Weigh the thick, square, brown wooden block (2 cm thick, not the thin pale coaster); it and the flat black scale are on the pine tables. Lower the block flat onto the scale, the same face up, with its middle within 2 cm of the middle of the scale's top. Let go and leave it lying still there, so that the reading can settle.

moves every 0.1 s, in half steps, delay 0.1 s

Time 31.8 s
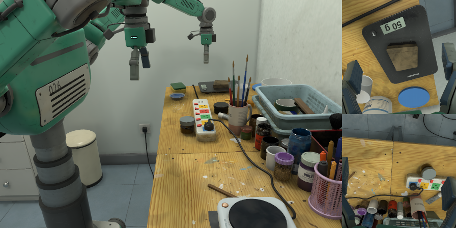C523 R476553448500600500516500599116e462495364 L541579600500600500514500599104e467493570

hold
hold
hold
hold
hold
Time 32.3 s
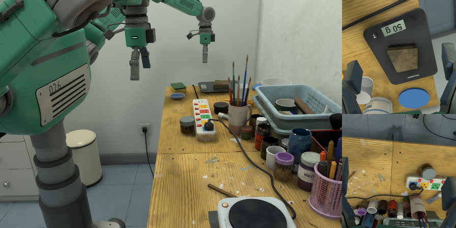C523 R476553448500600500516500599116e462495364 L541579600500600500514500599104e467493570

hold
hold
hold
hold
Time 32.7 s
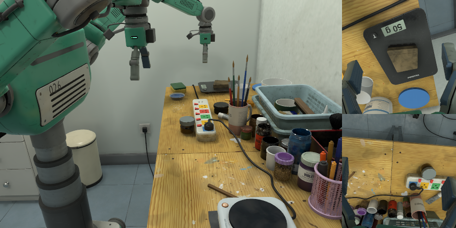C523 R476553448500600500516500599116e462495364 L541579600500600500514500599104e467493570

hold
hold
hold
hold
hold
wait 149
done
